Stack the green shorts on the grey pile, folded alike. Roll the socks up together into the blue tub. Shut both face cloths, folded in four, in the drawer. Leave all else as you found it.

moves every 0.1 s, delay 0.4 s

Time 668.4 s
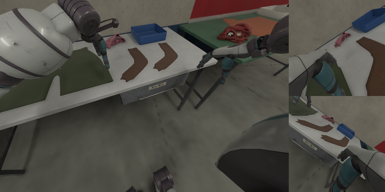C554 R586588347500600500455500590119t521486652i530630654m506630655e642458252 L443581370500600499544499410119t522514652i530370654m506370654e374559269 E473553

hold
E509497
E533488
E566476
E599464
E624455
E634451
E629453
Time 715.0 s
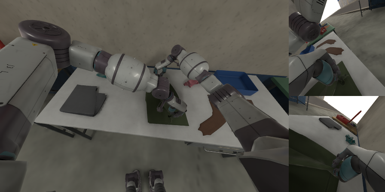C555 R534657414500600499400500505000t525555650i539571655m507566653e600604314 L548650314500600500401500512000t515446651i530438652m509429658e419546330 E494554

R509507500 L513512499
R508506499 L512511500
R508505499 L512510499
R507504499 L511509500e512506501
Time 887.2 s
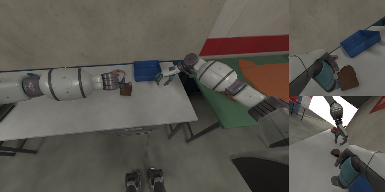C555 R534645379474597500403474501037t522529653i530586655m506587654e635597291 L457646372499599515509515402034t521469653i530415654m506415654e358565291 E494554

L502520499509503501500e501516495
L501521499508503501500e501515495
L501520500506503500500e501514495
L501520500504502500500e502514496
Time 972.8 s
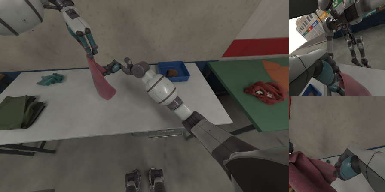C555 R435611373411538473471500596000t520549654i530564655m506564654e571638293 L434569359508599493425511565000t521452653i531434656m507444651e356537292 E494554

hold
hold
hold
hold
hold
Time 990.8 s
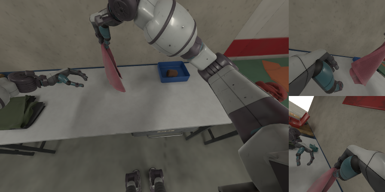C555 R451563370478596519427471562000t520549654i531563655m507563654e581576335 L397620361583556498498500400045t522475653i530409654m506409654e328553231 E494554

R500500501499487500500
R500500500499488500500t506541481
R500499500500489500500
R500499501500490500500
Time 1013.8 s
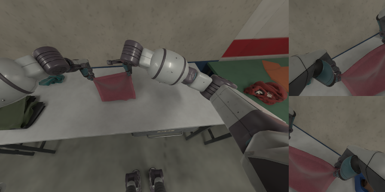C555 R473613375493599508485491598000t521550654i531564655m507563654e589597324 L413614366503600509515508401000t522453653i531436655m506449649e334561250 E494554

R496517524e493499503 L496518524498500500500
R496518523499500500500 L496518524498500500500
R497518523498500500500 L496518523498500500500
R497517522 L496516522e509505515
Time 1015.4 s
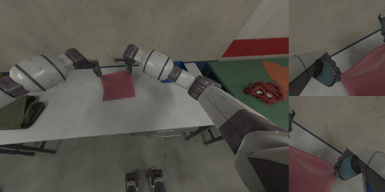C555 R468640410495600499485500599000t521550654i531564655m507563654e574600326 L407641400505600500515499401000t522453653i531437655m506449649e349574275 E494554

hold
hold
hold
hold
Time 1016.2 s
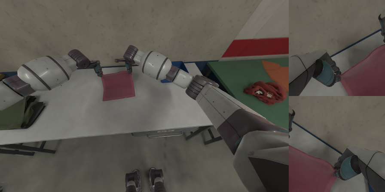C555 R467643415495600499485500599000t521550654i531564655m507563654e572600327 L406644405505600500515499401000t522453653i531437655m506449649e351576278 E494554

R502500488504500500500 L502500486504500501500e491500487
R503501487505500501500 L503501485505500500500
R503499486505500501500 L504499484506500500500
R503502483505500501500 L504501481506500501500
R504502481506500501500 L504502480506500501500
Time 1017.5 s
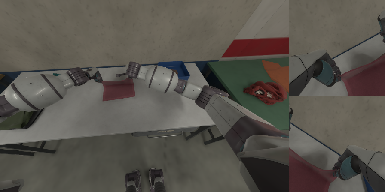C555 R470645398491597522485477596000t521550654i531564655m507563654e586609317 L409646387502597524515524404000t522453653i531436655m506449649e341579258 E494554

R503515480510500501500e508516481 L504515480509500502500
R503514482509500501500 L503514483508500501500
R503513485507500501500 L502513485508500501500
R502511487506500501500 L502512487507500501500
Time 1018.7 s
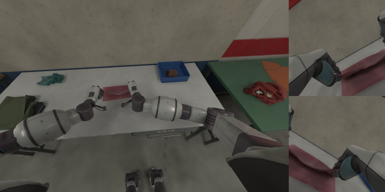C555 R473660378486581556487442580000t521549654i531563655m507563654e596628295 L412662367496581558513558420000t522452653i531436655m506449649e340592238 E494554

hold
R500501498501500500500 L500502498
R500503497502500501500 L500503496501500500500
R501505495503500501500 L500505493502500500500
R501505495503500501500e502503497 L500506492503500501500
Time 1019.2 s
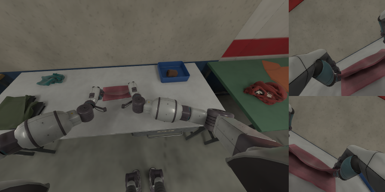C555 R473661377486581557487441580000t521549654i531563655m507563654e597628295 L412662367496581559513559420000t522452653i531436655m506449649e340593237 E494554

R501506493503500501500 L499507491504500501500
R501507493504500500500 L499508491504501501500
R501507493504501500500 L499507491504501500500
R501506494504501501500 L500506491503500500500
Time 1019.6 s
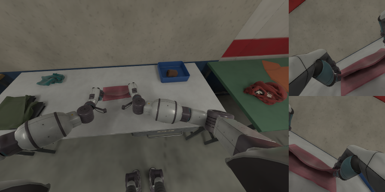C555 R473662376485579559488439579000t521549654i531563655m507563654e597629293 L412663365496580560513560421000t522452653i531436655m506449649e340593236 E494554

R501505496503500501500 L500505493502500500500
R502505497502500500500 L500504496502500501500
R501503498501500500500 L499503498
hold
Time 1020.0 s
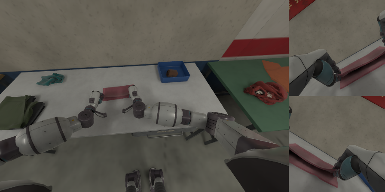C555 R474664373485576563488435576000t521549654i531563655m507563654e597631291 L412666361496576565511565425000t522452653i531436655m506449649e340595233 E494554

hold
hold
Lt504463483
R500499500t505535484i497478490m500492495 L500499499t503468486i498524489m500499500
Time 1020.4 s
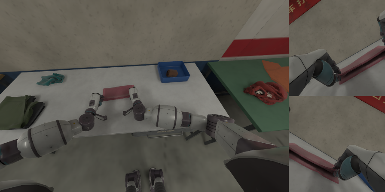C555 R474666372485574565489433574000t520549654i531563655m507563654e598632288 L412668359495574567511567426000t522452653i531436655m506449649e341596231 E494554

R500498499t503515493i499496498m499502498 L500498498t501486494i499505497m499489503
R501497498t501494498i498511499m499513500 L500497498t500506500i500491499m499477506
R501498498t501487500i499515500m500515501 L501497498t501512501i500487499m499481505
Rt502485500i498516499m500514501 Lt501515501i500486498m501481502
Rt501490501i499510500m500506501 Lt500509501i500491500m501491501
Rt500497500i500502500m500501500 Lt500503500i500498500
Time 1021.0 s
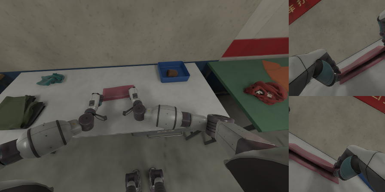C555 R474666372485574565489433573000t521549654i532563655m506563654e598632289 L412667359495574567511567426000t521452653i530435656m506448649e341596231 E494554

Rt500501500 Lt500499500m500499500
hold
hold
hold
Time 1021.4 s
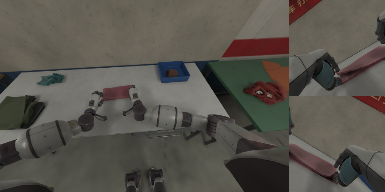C555 R474665371485574565489433573024t521536653i529581654m506580654e598632288 L412667358495574567511567426023t521464653i530419654m506421654e340595231 E494554

R503499497 L498500497
R506499493 L497500493
R508499490e509497496 L496499490
R508498488e510497497 L496498488
R509497488499499500500 L495497488499501499500
R509496487497498500500 L495497487497502499500
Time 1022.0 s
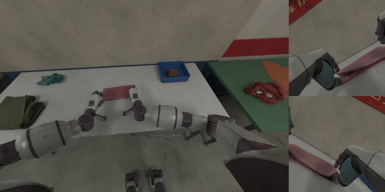C555 R475665371485574565489433573023t521537653i530580655m506580654e598632288 L412667358495574567511567426022t521463653i530420654m506421654e340595230 E494554

R509490488495498500500 L495491488496502498500
R509488488493497499500 L494488488494503498500
R509485489493497499500 L495484490493503498500
R508482491494497500500e515485505 L495482491494503498500
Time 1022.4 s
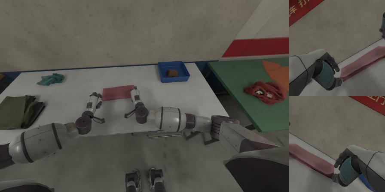C555 R478664366484574565489433574022t521537653i530580655m506579654e603631286 L410666353496575566511566426022t521463653i530420654m506420654e338592227 E494554

R505482493494497500500e512485507 L496483492495503498500
R504483495495497500500e509487507 L497483494495503499500
R502486496496498500500e507491505 L498486496496502499500
R502488498497499500500 L499488497497502499500
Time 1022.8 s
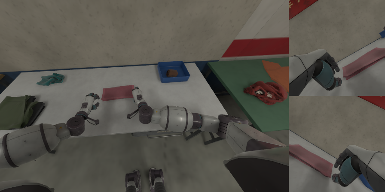C555 R482659361482580558485440579022t521537653i530579655m506579654e610627286 L408661348500580560510560421022t521463653i530420654m506420654e334582224 E494554

R501493499 L499493499
hold
hold
R500499500
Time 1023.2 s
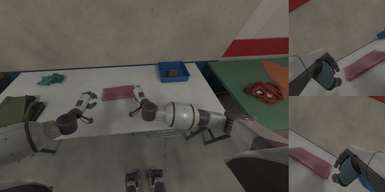C555 R484653358480584551482446582022t521537653i530579655m506579654e614622288 L406654345504584555508554416022t521463653i530420654m506420654e331573221 E494554

R501498500499499500500t500498500i500502500m500502500 L499498501t500502500i500498500m500498500
R504493503497498500500t500494500i500505500m500505500 L496492506498501500500t500506500i500495500m500495500
R506487506495496501500t500491500i500508500m500509500 L492484513495502500500t500509500i500492500m500491500
R508481510494494502500t500491500i500509500m500509500 L489478519493503500500t500509500i500491500m500491500
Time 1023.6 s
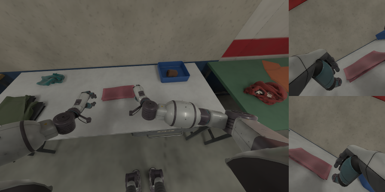C555 R484651357480584550482447583022t521537653i530579655m506579654e615621289 L406653344505584553507553416022t521463653i530420654m506420654e330571220 E494554

R510480512492493503500e520470511 L487476523492504501500
R509478514491492503500e520466514 L486475527491505501500
R507477517490492503500e518465515 L484474530490505500500
R504477520489491503500t500499500 L482476535490505500500t500501500
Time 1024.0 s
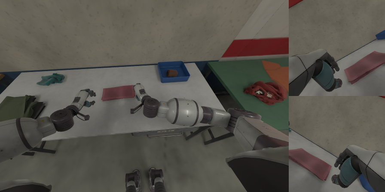C555 R485649358479586547480449584029t521533653i530583655m506583654e617618290 L405650346505585552506551414029t521467653i530417654m506417654e330569221 E494554

R502477522489490503500 L481480539490505501500e502493526
R499480526488489504500 L481484543490506502500
R495481531488489504500 L480485547491506503500
R493483534488489503500 L481488547492505503500
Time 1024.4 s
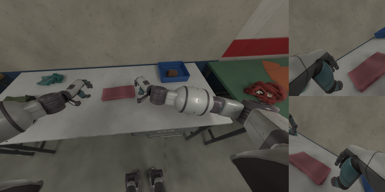C555 R488640362471589534473458586044t521526653i530590655m506590654e625604296 L400641356507591540500540408044t521474653i530410654m506410654e329563224 E494554

R491485534489490503500 L482491546493504504500
R490488532491491503500e486472525 L484493542494504504500
R489492528493493502500e484478522 L487495536495503503500
R490494525494494502500e483484519 L488497531496502502500
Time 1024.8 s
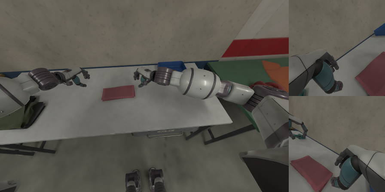C555 R488631373463592512460472587045t521525653i530590655m506590654e627590304 L390632376507597524490525404044t521474653i530410654m506409654e331561238 E494554

R490495521495495502500 L490497527497502502500
R493498515496497501500 L493500518498502502500e508498519
Le503497508
hold
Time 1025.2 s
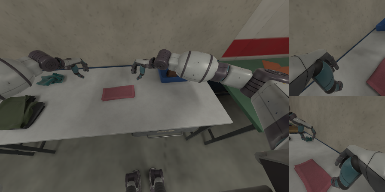C555 R483626385459591494449483584045t521525653i530590655m506590654e622578314 L384629393504599514483514402044t521475653i530410654m506409654e336562254 E494554

hold
hold
hold
hold
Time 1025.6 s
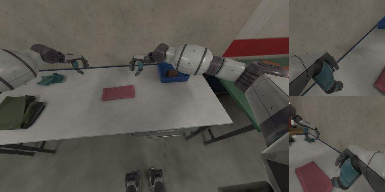C555 R480625392458590486445487582045t521525653i530590655m506590654e616575319 L381628401502599510480511402044t521475653i530410654m506409654e339562262 E494554

R500501501 L499502501
R500500501
L500500500
hold
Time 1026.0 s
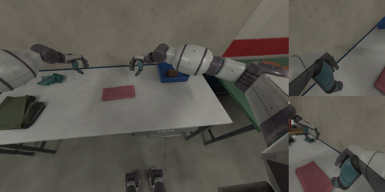C555 R480625392458590486445487582045t521525653i530590655m506590654e616575319 L381628401502599511481511403044t521475653i530410654m506409654e339562262 E494554

hold
hold
B500502500
B500504500
B500507500
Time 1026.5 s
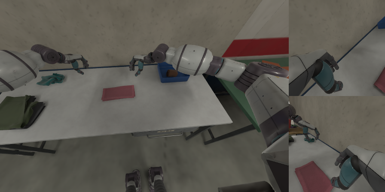C555 R480625392458590486445487582045t521525653i530590655m506590654e616575319 L381629401502599511481511403044t521475653i530410654m506409654e339563262 E494554

B500509500
B500512500
R499500500 B500515500
B501518500
B501520500
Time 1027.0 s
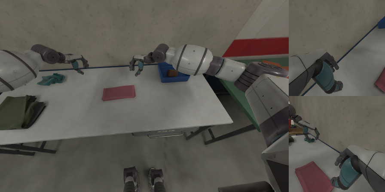C555 R480625392458590486445487582045t521525653i530590655m506590654e616575319 L380628401502599511481511403044t521475653i530410654m506409654e338563262 E494554

B500522500
B500524500
B500526500
B501529500
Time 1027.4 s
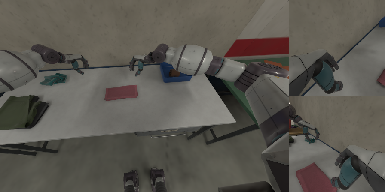C555 R480625392458590486445487582045t521525653i530590655m506590654e616575319 L380628401502599511481511403044t521475653i530410654m506409654e338563262 E494554

B501531501
B501532501
B500533500
B500535500
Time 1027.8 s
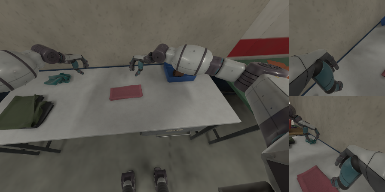C555 R480625392458590486445487582045t521525653i530590655m506590654e616575319 L380628401502599511481511403044t521475653i530410654m506409654e339563262 E494554

B501537500
B501538500
B501538500
B500539500
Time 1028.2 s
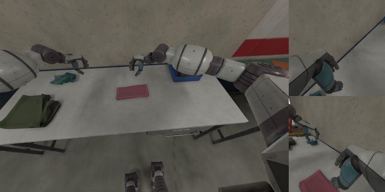C555 R480625392458590486445487582045t521525653i530590655m506590654e616575319 L381629401502599511481511403044t521475653i530410654m506409654e339562262 E494554

B500540500
B501540500
B501540501
B501541501
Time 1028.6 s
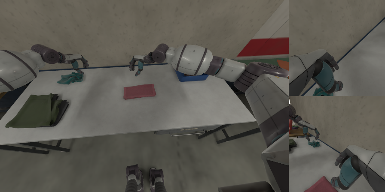C555 R480625392458590486445487582045t521525653i530590655m506590654e616575319 L381629401502599511481511403044t521475653i530410654m506409654e339563262 E494554

B501541500
B501540500
B500539500
B500538500
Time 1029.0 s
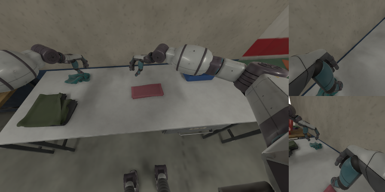C555 R480625392458590487445487582045t521525653i530590655m506590654e616575320 L381628401502599511481511403044t521475653i530410654m506409654e339563262 E494554

B501538500
B501537500
B500535500
B500534500
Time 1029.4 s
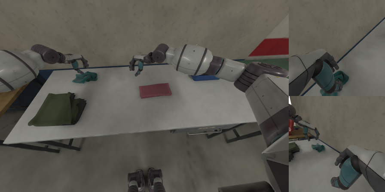C555 R480625392458590486445487582045t521525653i530590655m506590654e616575319 L381629401502599511481511403044t521475653i530410654m506409654e339562262 E494554

B501533501
B501531500
B500529500
B500527500
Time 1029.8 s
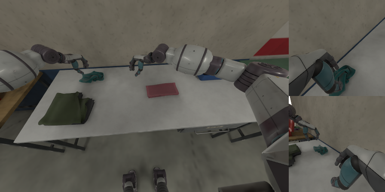C555 R480625392458590486445487582045t521525653i530590655m506590654e615575319 L381629401502599511481511403044t521475653i530410654m506409654e337563262 E494554

B501525500
B501522500
B500520500
B500518501
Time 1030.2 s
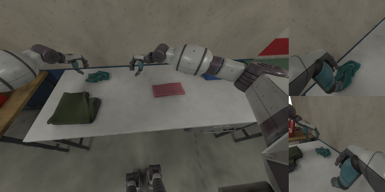C555 R480625392458590486445487582045t521525653i530590655m506590654e616575319 L381629401502599511481511403044t521475653i530410654m506409654e339563262 E494554

B500515500
B500512500
B500510500
B500508500
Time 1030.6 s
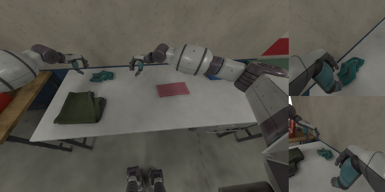C555 R480625392458590486445487582045t521525653i530590655m506590654e616575319 L381629401502599511481511403044t521475653i530410654m506409654e339563262 E494554

B500505500
hold
hold
hold
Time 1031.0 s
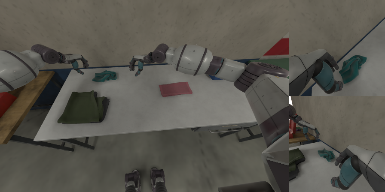C555 R480625392458590486445487582045t521525653i530590655m506590654e616575319 L381629401502599511481511403044t521475653i530410654m506409654e339563262 E494554

hold
hold
hold
L497506502500504500500t500496500i500502500m500503500
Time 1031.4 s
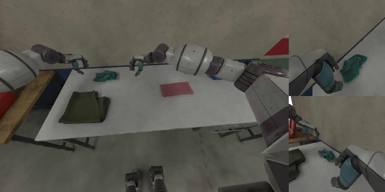C555 R480625392458590486445487582045t521525653i530590655m506590654e617575319 L381629401502599511481511403044t521475653i530410654m506409654e339563262 E494554

L496511504501507500500i500504500m500504500
L495517505501510499500t500499500i500499500m500499500
L492520507501513499500t501493499i500504500m500502500
L489525508502516499500t500499500i500501500m500501500
